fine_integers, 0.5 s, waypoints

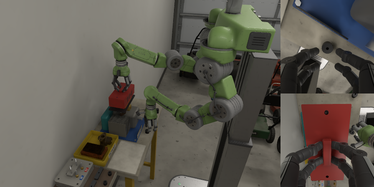R 549 7 1146, 0 0 -100, -100 -1 0, 11, tips 19 -14 146, 18 13 146, -18 13 146, -18 -15 146. L 372 12 898, -1 0 -100, 49 -87 0, 33, tips 18 25 146, 18 -24 146, -18 -25 147, -18 25 146. Base. Camera 156 1040 1771, 23 -83 -51, -96 -27 0
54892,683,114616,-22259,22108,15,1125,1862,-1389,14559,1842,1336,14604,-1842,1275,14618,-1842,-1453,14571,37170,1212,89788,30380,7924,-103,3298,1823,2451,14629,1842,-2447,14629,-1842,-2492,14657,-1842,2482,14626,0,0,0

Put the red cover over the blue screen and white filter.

54950,726,113466,-22256,22106,19,24,1856,1192,13133,1842,-2421,12249,-1842,-2441,12208,-1842,2224,12287,37172,1201,89789,30381,7925,-103,3352,1823,2476,14635,1842,-2488,14627,-1842,-2490,14625,-1842,2534,14624,10,-17,-3
